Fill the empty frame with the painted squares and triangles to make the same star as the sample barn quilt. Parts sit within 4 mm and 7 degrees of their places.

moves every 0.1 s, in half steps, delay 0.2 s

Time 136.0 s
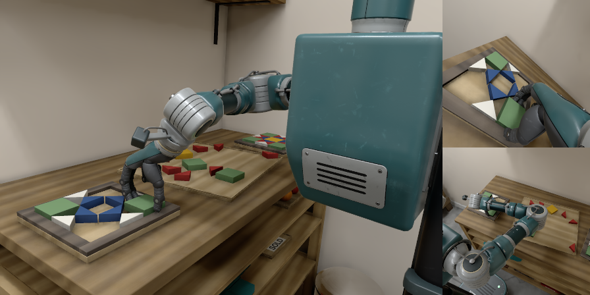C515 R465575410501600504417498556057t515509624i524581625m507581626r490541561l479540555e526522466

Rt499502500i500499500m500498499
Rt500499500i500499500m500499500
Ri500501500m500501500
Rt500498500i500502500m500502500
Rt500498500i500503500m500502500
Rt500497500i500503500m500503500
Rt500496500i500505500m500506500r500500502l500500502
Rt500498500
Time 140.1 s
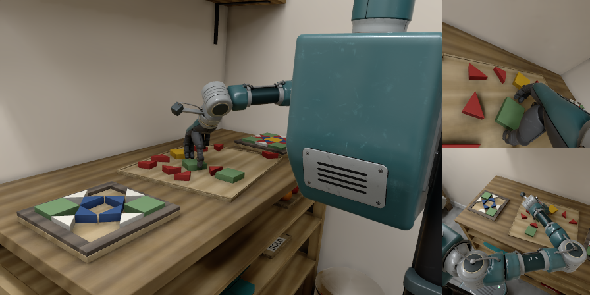C515 R485577490500600502459498591069t515505624i524589625m507589626r490540566l479539559e577519485

hold
R500500496t500506500i500494500m500494499
Rt500512500i500488500m500489499
Rt500512500i500488500m500488500
Rt500504500i500499500m500499500
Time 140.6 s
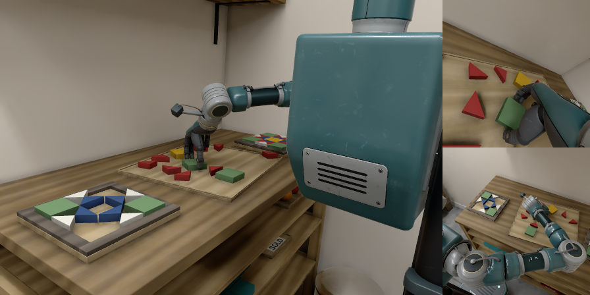C515 R485577490499600502459498591063t515508624i524586625m507585625r490540566l479539559e577520485

Rr500500498l500500498
Rr500500497
R500492498t501505500i500498500m500498500l500500497
R500478498i500497500r500500497
R496464494500498500500
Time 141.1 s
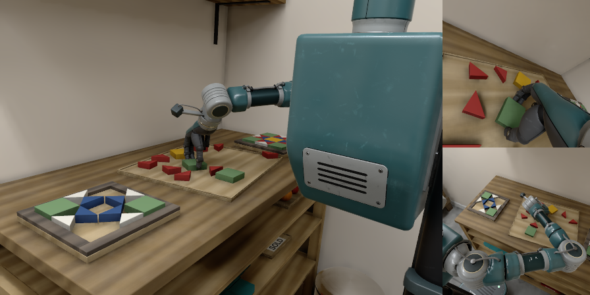C515 R485577490500600501459498591057t515511624i524583625m507583625r491540563l479539557e577519485

R491454486t500504500r499501498l500501499
R480454467500492498500
R463458442502486500500
R446466421502482500500e442486495
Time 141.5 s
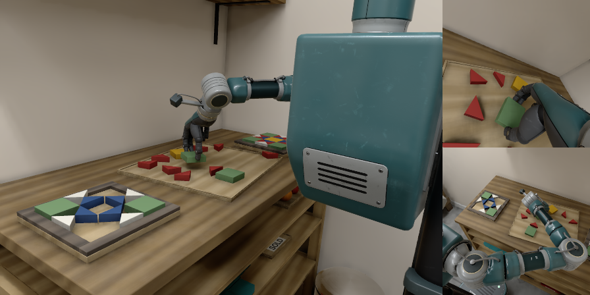C515 R483568487500600501456499590057t515511624i524582625m507583625r490541561l479540555e574517485

R435472407500478500500e428488490
R429478398500476500500e417488484
R429484396500476500500
R429488396500474500500
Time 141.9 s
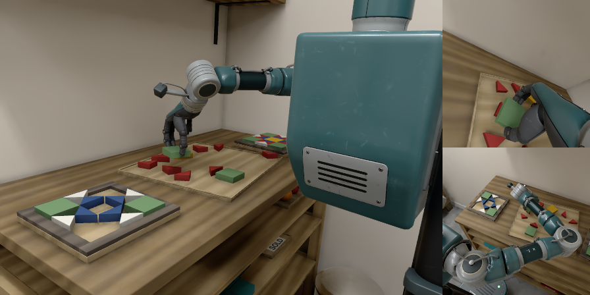C515 R471563471499600502444498583057t515511624i524582625m507582625r490541561l478540555e564514484

R429492396500474500500
R429502396500476500500e416502462
R427510396500476502500e420504458
R435518405500478502500e428508456
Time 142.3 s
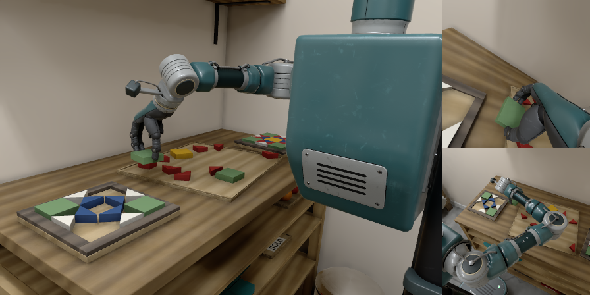C515 R456561449500600502430498571057t515511624i524582625m507582625r490541561l478540555e545514478

R448526421500480500500
R465526446500486500500
R480526467498492502500
R491520484
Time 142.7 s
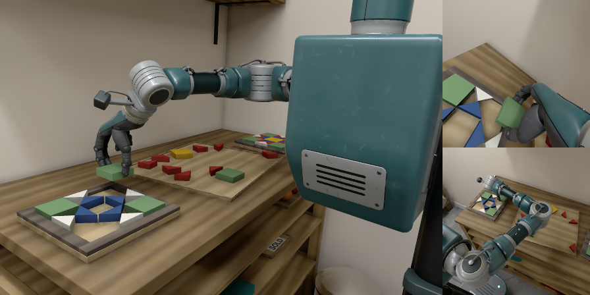C515 R442565431499600502419498559057t515511625i524582625m507582625r490541561l478540555e529515469

R496510492
hold
hold
hold
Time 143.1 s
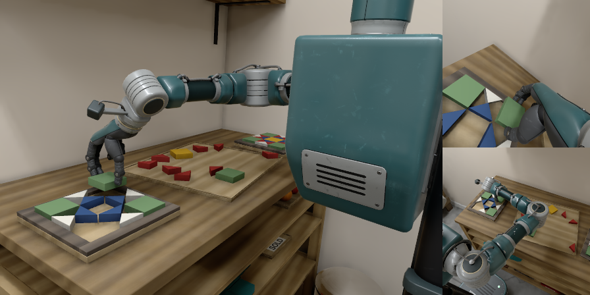C515 R440569428499600501418498557057t515511624i524582625m507582625r490541561l478540555e526518466

hold
R500504500504500498500
R500508500506498498500
R500510498
R500512498
R500512494
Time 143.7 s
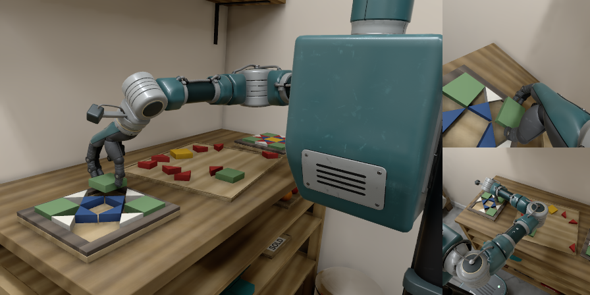C515 R440570428499600503418497557057t515511625i524582625m507582625r490541561l478540555e525518466

R501510490
R502510492
R502512496
R500512500
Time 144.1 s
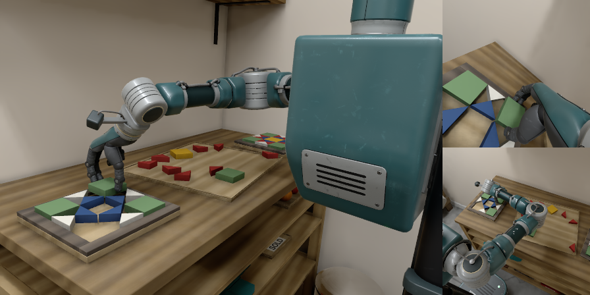C515 R440573428499600503418497557057t515511624i524582625m507582625r490541561l478540555e525520465

R498510502
R500506502
hold
hold
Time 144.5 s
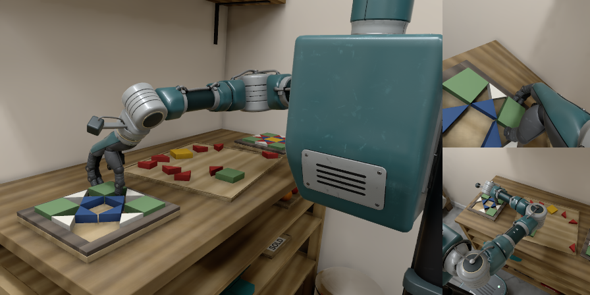C515 R440575428499600503418497557057t515511625i524582625m507582625r490541561l478540555e525522465

Rt499504500
Rt500501500i500499500m500499500
Rt500499500i500501500m500501500
Rt500499500i500502500m500502500
Rt500498500i500502500m500503500
Rt500497500i500503500m500503500
Rt500496500i500504500m500504500
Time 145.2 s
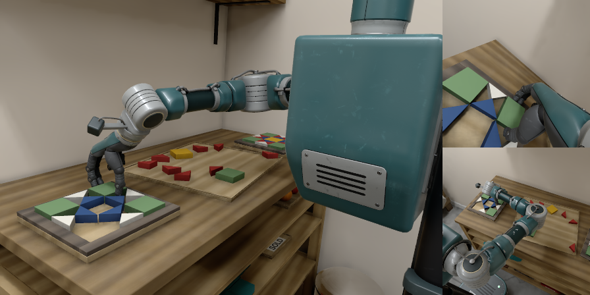C515 R440576428499600503418497557059t516509625i524584625m507584626r490541561l478540555e525522465

Ri500504500r500500502l500500501
Rl500500502
Rt499499500r500500503
R500496496l500500502
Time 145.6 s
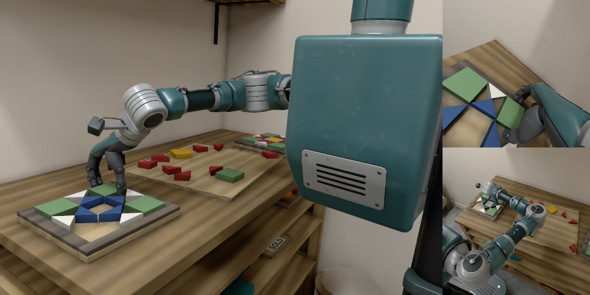C515 R440575428499600503418497557067t516506625i524588625m507588625r490541562l478540556e525522465

R500480496r500500502
R502462498r500500502e502476504
R512452505500494500500l501500501e511468513
R525452513500486500500
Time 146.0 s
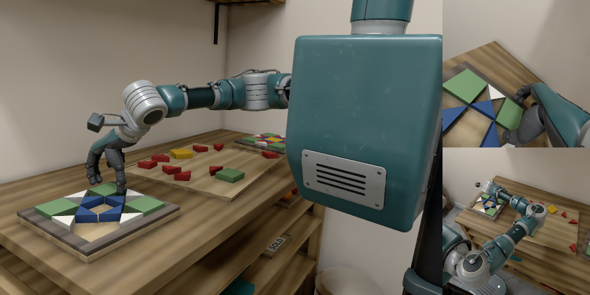C515 R440571428499600503418497557068t515505625i524588625m507588625r490541565l478540558e525519466

R551460529500470500500l501499501
R576468544500452500500m499500500
R601478559500438498500
R613484566500432498500e665486563
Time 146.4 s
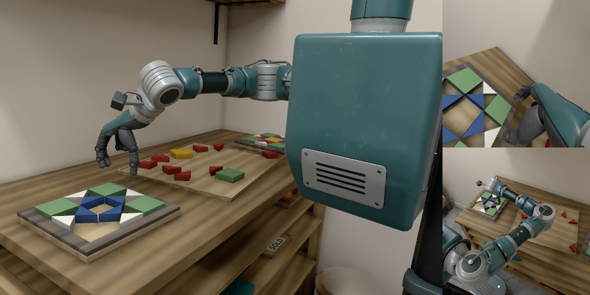C515 R448563433499600503409497542068t515505625i524588625m507588625r490541566l479539559e533515472

R613492564500432500500e666490543
R607498560498432500500e655484524
R601504557498434498500
R597506557498438498500
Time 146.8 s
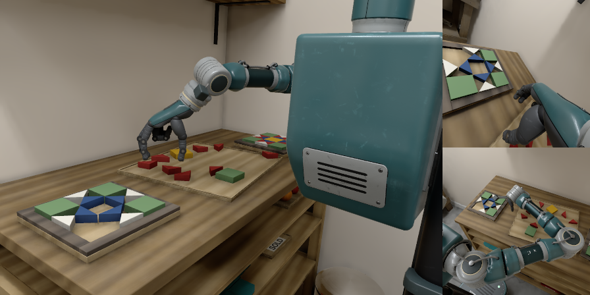C515 R472560446497600502400497494068t515505625i524588625m506588625r490541566l479539559e566513484

R597510557498438498500
R601518559498436498500
R597526557498438498500
R586532548498446498500
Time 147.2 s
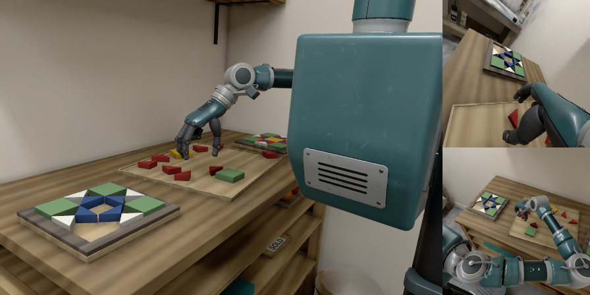C515 R496563461497600500417497444068t515505625i524588625m506588625r490541566l479539559e596514484

R566534537500458498500
R543534522500472498500
R523528511500484498500
R510516503
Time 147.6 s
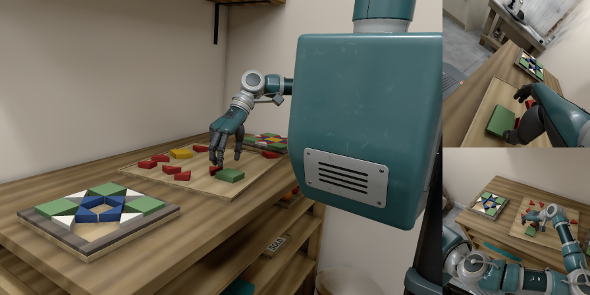C515 R511570469497600499438497421068t515505625i524588625m506588625r490541566l479539559e604517482

hold
R500498498500500498500
hold
hold
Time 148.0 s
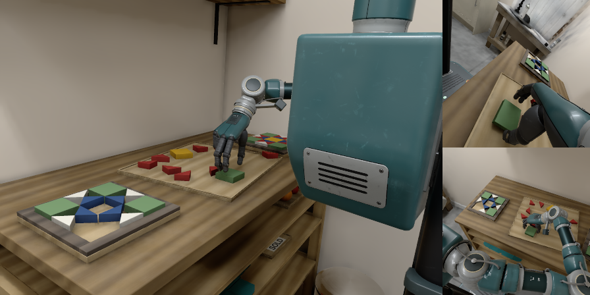C515 R512572470498600498441498419068t515505625i524588625m506588625r490541566l479539559e604518481

R498508496m500501500
R496516496
R498520496
R500518496
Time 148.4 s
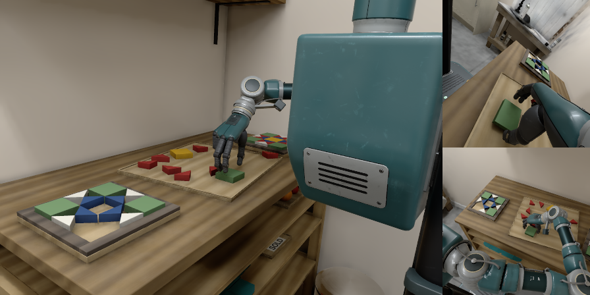C515 R512573470499600498441498419068t515505625i524588625m506588625r490541566l479539559e604518482

R500516498
R498512498
hold
hold
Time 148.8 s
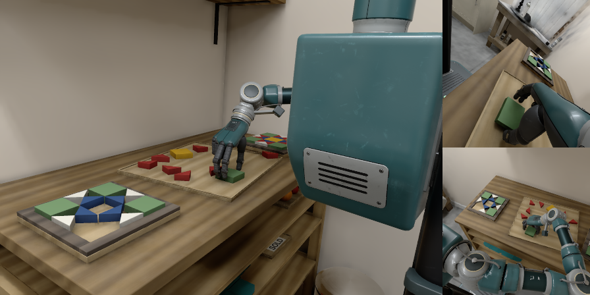C515 R512577470499600498441498420069t515505625i524588625m506589625r490541566l479539559e603519482

hold
Rt500505500i500494500m500494500
Rt500510500i500489500m500489500
Rt500511500i500488500m500488500
Rt500509500i500495500m500495500
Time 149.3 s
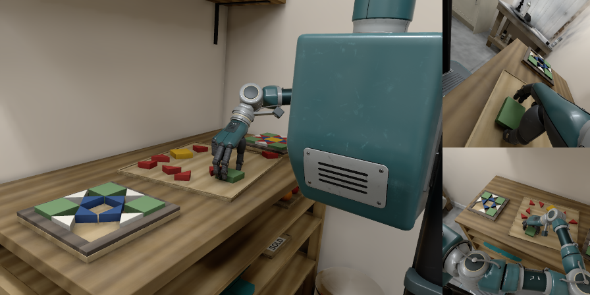C515 R512577470499600498441498419063t515507625i524585625m506586626r490541566l479539559e603520482

Rt500502500i499500500m500500499
Rt501504500i499500500m500500499r500500498l500500498
R500492498r500500497
R500480498i500498500m500498500l500500497
R496466492r500500497
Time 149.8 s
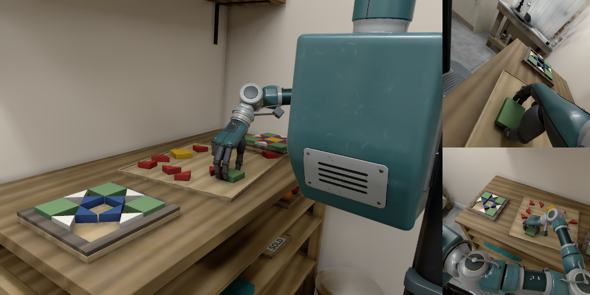C515 R512577470499600498441498419057t515510625i524582626m506582625r490541565l479539558e603519482

R491456482
R476456465t499504500r500501498l500501498
R459464442
R442470421500498500500e443490513
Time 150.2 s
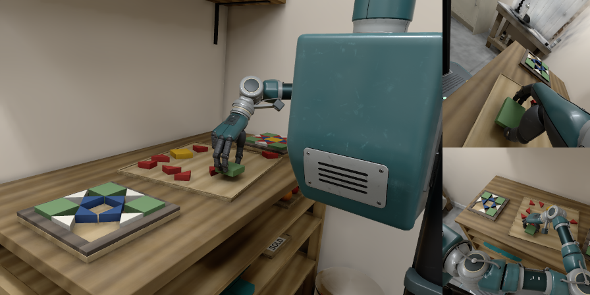C515 R511571468498600498441498419057t515510625i524582626m506582625r490540562l478539556e603518482

R431474406
R427478400
R427482396
R427486396e404492501
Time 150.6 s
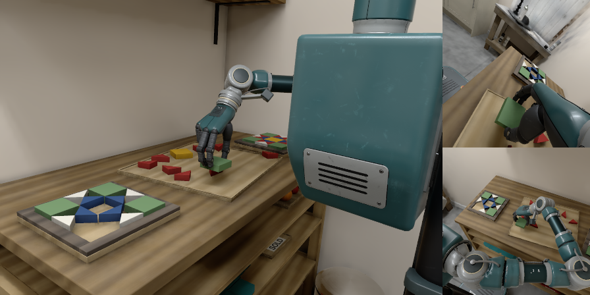C515 R497564451499600498442498419057t514510625i524582626m506582626r490541561l478540555e586516485

R425490396e394490493
R425492396e391492484
R425494396500498502500e389492476
R427500396e391498468
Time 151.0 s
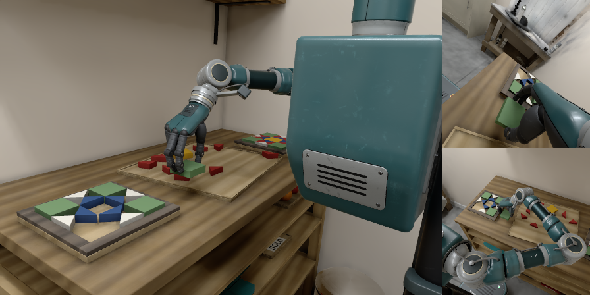C515 R483561431499600499442498419057t514510625i524582626m506582626r490541561l478540555e569515485

R425502396e394500460
R425506396e394500451
R427514398t501504500e399502443
R435518407e415506444
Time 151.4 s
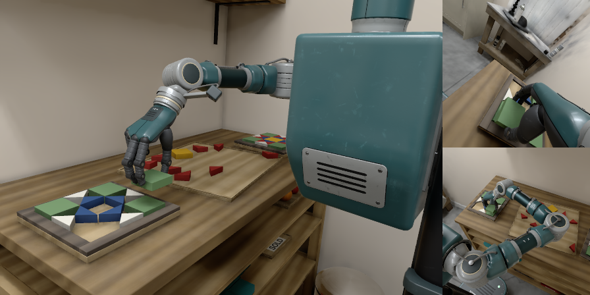C515 R464561407499600498442498418057t514510625i524582626m506582626r490541561l478540555e538513475

R446522423e433510448
R461526446e452512459
R476526467
R487518483
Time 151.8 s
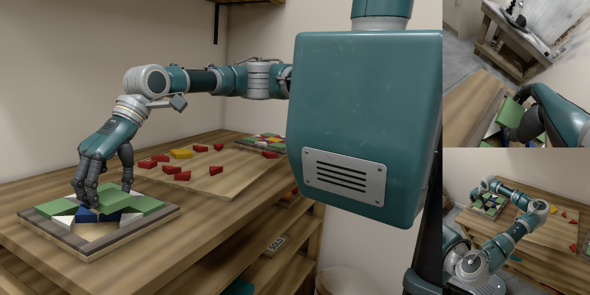C515 R450566388499600499443499418057t515510625i524582626m506582626r490541561l478540555e522515463

hold
R500502498
R502500498
hold
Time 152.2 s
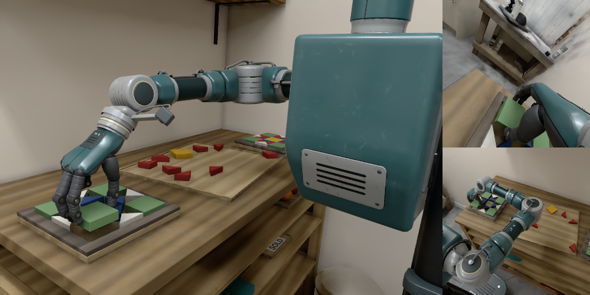C515 R448569385499600499442498418057t515510625i524582626m506582626r490541561l478540555e520516461

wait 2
R502500498
R502502498500498500500
hold
R500500498500500500500
R500498498
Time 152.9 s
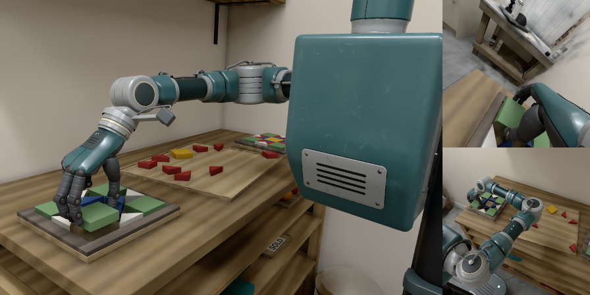C515 R448569385499600499443498418057t515510625i524582626m506582626r490541561l478540555e520516461

hold
R500502498
R498508496
R498514496
R500514496
R500512500500502500500
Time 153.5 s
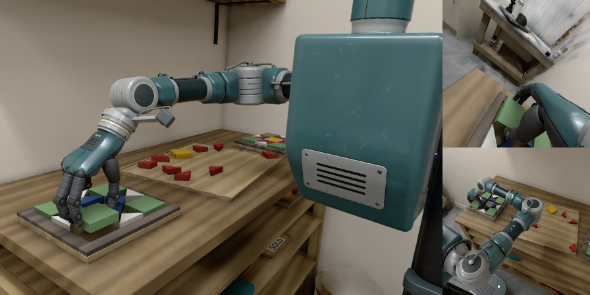C515 R448570385499600498443498418057t515510625i524582626m506582626r490541561l478540555e520517461

R500510504
R500510504
R500512500
R500512496
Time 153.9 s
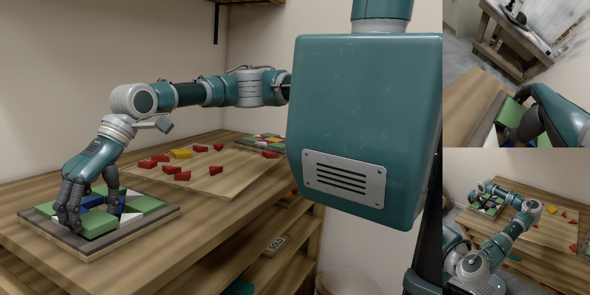C515 R447573386499600498442498418057t515510625i524582626m506582626r490541561l478540555e520519461

R500508492
hold
hold
R502500496
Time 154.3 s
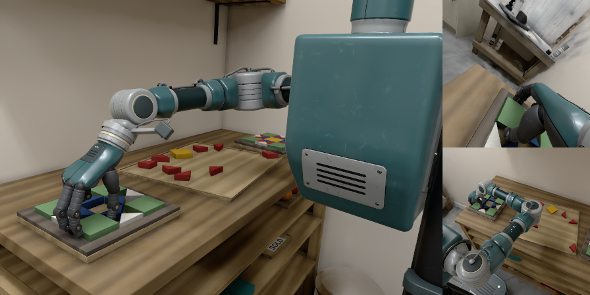C515 R447575386499600498442498418057t515510625i524581626m506582626r490541561l478540555e520520461

hold
Rt500503500
R500500498t500501500i500499500m500499500
Rt500499500i500501500m500501500
Rt500499500i500502500m500502500
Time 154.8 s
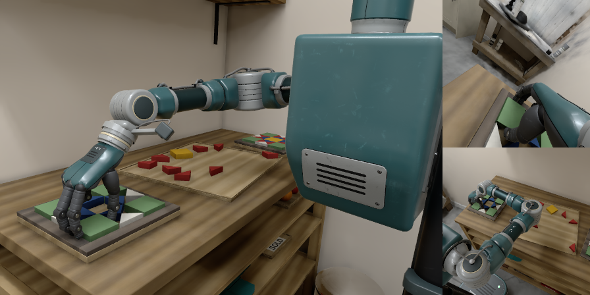C515 R447575385499600498442498418057t515510625i524581626m506581626r490541561l478540555e520520461

Rt500498500i500503500m500503500
Rt500497500i500503500m500503500
Rt500496500i500504500m500504500
Rt500498500i500504500m500504500r500500502l500500502
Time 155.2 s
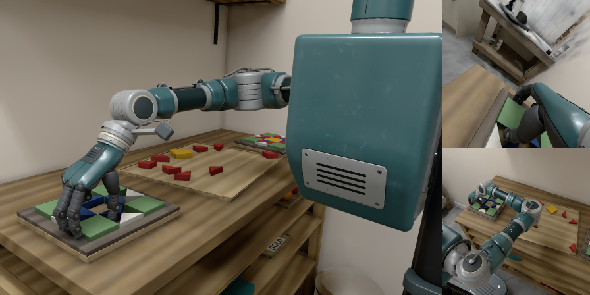C515 R447575385499600498442498418060t515508625i524583626m506583626r490541561l478540555e520520461

R500496498
R500480498
R502464500r500500502l500500502
R503456510500502500500r500500502
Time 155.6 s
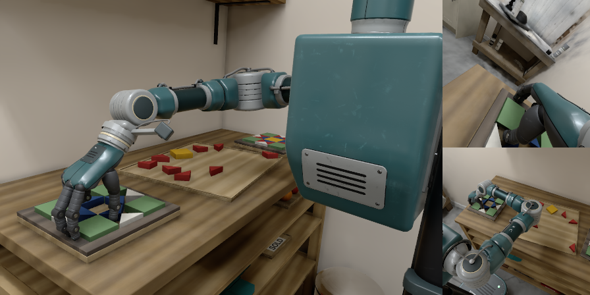C515 R447575385499600498442498418068t515505625i524587626m506588626r490541562l478540556e520520461

R507458526500504500500r500500502e515474517
R511464557500506500500l501500501e536478534
R518472583500508500500r500499501e554490545
R521480605500512500500r500499501e566496549
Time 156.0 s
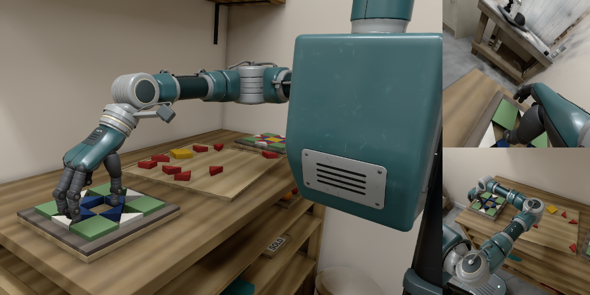C515 R448567388499600498441498419068t515505625i524588626m506588626r490541564l478540558e522515463

R522486617500514500500l500499501e572500548
R524490621500514500500r500500501e574502544
R524492621500512498500e572500538
R524494621500514498500
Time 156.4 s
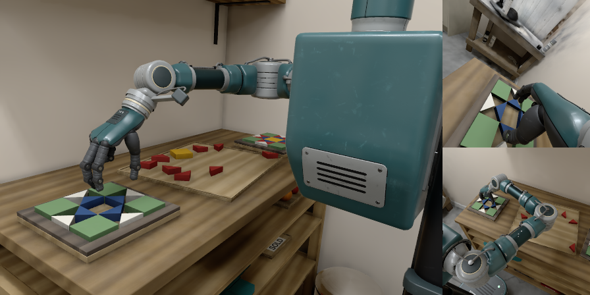C515 R452562410498600498434497425068t515505625i524588626m506588626r490540566l479540559e536514473

R522494621502514500500
R522498621502514500500
R522500621500514498500
R522502621500514498500e547500512
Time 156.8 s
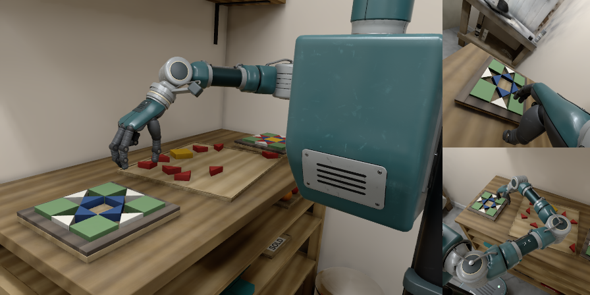C515 R457561437498600498427497432068t515505625i524588626m506588626r490540566l478539559e551515481

R524502621502512500500
R524502621502512500500
R524506619500514500500
R522510619502514500500e514508501
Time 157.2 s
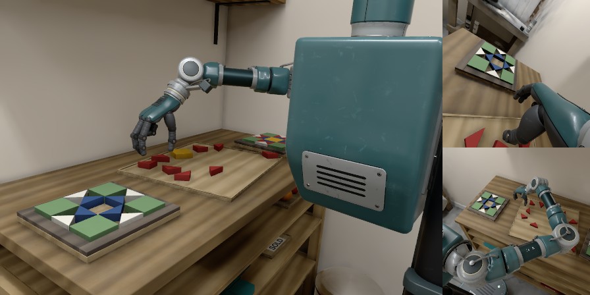C515 R463561465498600498421497439068t515505625i524588626m506588626r490540566l478539559e562515483

R522514621502514500500e502502500
R522520619500514500500e492506498
R522524615500514498500e478512495
R519522597502512500500e474510495
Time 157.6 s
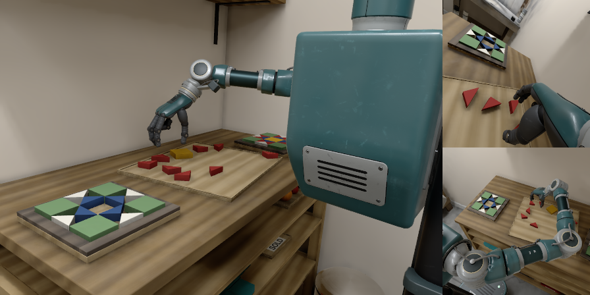C515 R469564495498600499414497449068t515505625i524588626m506588626r490540566l478539559e565517484

R514526575502508500500
R510524549502506500500
R507522528
R503512510
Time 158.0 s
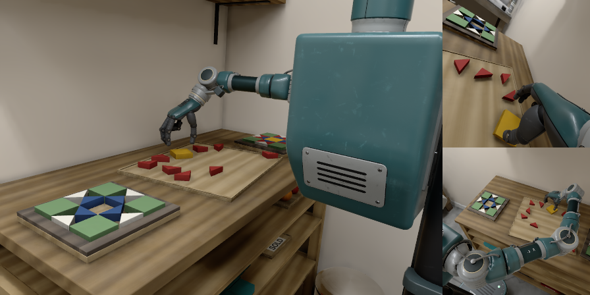C515 R472569514498600498411497455068t515505625i524588626m506588626r490540566l478539559e561519483

hold
R500498496
hold
R500500496i500501500m500501500
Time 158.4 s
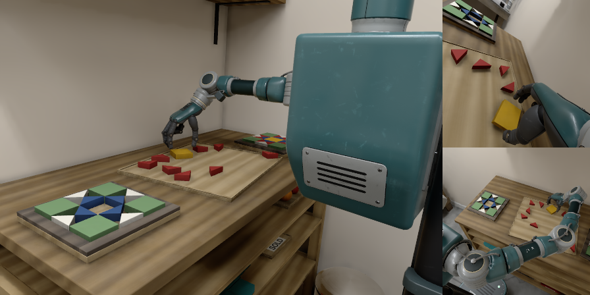C515 R473572518498600499410498457068t515505625i524588626m506588626r490540566l478539559e558520482

R500506496
R500514496500502498500
R500518496
R500516496
R500512498
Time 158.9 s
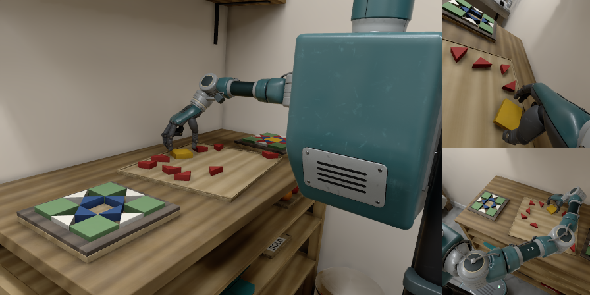C515 R473574518499600499410498457069t515505625i524589626m506589626r490540566l478539559e558521482

R500510498
R500506496
hold
hold
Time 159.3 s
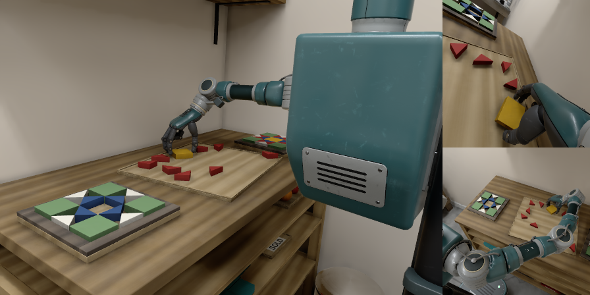C515 R473577518499600499409498458069t515505625i524589626m506589626r490540566l478539559e557523482

hold
hold
hold
R500496494
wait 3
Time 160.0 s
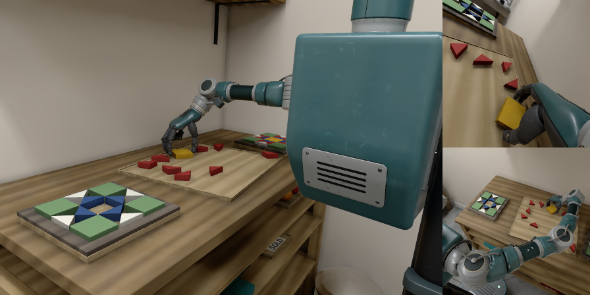C515 R473577518499600499410498457069t515505625i524589626m506589626r490540566l478539559e558523482

Rt500504500i500495500m500494500
Rt500509500i500490500m500489500
R502500496t500510500i500489500m500488500
Rt500510500i500496500m500495500
Rt500501500i499500500m500499500
Rt501503500i499499500m500498499r500500498l501500498
